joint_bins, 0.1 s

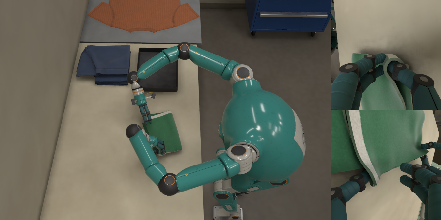R joints 121 52 -98 68 -24 73 86, 556 -31 46, -37 65 -67, -32 59 74, 45, tips 0 -32 146, 12 30 146, -12 31 147. L joints 108 59 -69 90 119 -101 -106, 457 137 44, -49 -13 -86, 83 23 -51, 0, tips 0 9 147, 12 -7 147, -12 -7 148. Torso joints 338. Base. Camera 306 1023 1651, 8 -58 -81, -99 -14 0

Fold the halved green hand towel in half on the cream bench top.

132 127 125 130 123 126 133 92 128 128 128 128 128 128 128 128 128 128 128 128 128 128 128 128 0 128 128 128 128 128 128 128 128 128 128 128 128 128
